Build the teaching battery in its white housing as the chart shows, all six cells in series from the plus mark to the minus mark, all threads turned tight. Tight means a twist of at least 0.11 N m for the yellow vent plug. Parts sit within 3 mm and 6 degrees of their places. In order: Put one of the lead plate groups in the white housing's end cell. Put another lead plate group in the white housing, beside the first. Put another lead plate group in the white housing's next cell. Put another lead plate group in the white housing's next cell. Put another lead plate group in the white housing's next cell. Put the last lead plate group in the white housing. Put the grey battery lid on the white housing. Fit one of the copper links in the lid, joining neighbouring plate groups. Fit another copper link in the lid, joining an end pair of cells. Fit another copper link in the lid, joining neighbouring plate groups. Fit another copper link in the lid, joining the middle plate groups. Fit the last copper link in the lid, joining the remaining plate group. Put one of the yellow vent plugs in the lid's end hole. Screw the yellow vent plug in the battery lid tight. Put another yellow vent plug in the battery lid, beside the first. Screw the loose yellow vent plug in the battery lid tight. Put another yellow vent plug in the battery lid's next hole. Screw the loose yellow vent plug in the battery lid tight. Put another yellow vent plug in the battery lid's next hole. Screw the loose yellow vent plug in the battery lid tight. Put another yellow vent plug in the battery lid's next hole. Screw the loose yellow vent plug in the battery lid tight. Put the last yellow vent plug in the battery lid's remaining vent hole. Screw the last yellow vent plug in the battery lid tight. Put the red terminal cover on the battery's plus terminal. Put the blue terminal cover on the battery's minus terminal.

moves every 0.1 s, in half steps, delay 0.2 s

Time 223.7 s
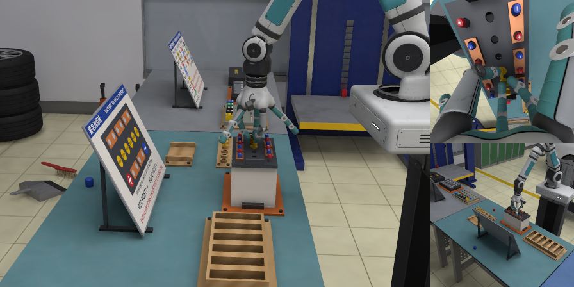C520 R529625616500600500444500583019t500483646i613463629m510514647r489514647l387463629e584479597

R502498502500398500500
R502498500500398500500
R502500500500398500500
R502498500500398500500
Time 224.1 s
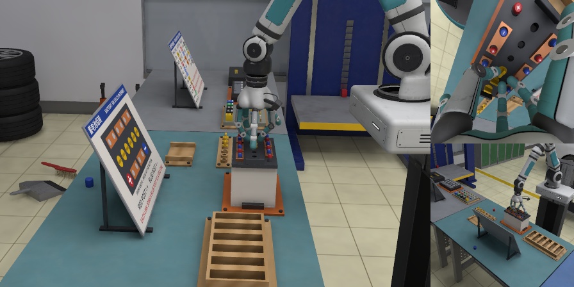C520 R529625616499600500402499520019t500483646i613463629m510514647r489514647l387463629e584479597

R502498500500400500500
R502498500500400500500
R502500502500398500500
R502500502500398500500
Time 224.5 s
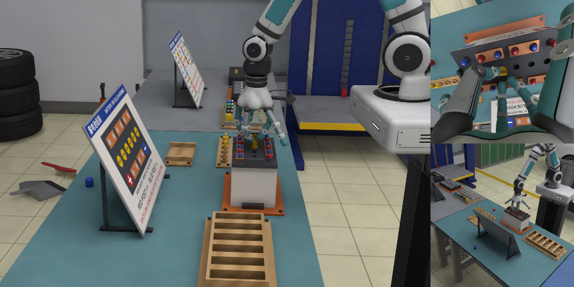C520 R529625616500600500415499447019t500483646i613463629m510514647r489514647l387463629e584479597

R502498500502398500500
R502498500502398500500
R502498500500398500500
R502498500500398500500
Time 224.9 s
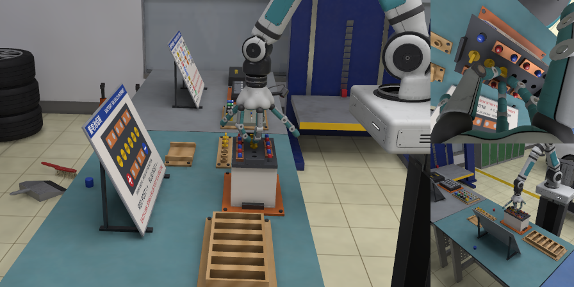C520 R529625616500600500477500403019t500483646i613463629m510514647r489514647l387463629e584479597

R502498500500400500500
R502502500500400500500
R502506500500398500500
R502508500500410500500
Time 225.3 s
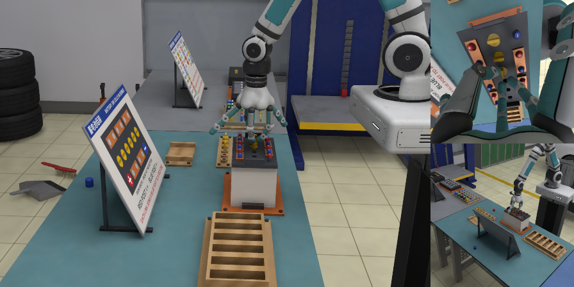C520 R530625616500600500551500414019t500483646i613463629m510514647r489514647l387463629e583479597

R502514502500450500500
R502516502
hold
R502500500
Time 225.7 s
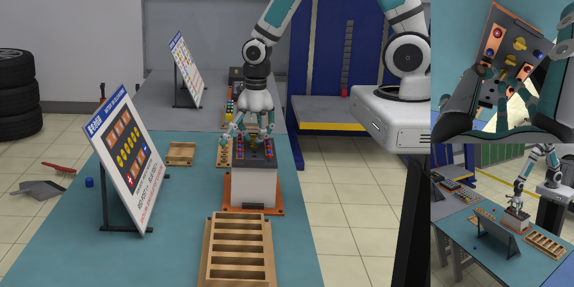C520 R530628616501600500587500451019t500483646i613463629m510514647r489514647l387463629e581480597

hold
hold
hold
hold
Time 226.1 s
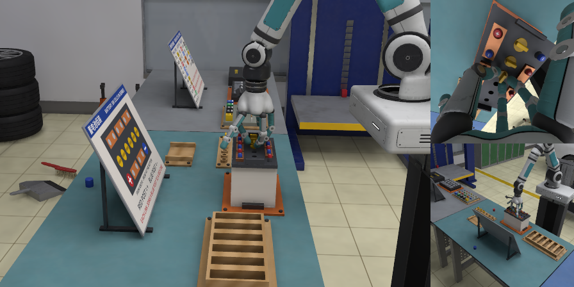C520 R530629616500600500587500450019t500483646i613463629m510514647r489514647l387463629e581480597

R502500502
hold
R502498502
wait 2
Rt500503500m498497500r503497500
Rt500514496m494492496r506492496
Rt500514496m494491496r507491495
Rt500515494m493491495r508490494
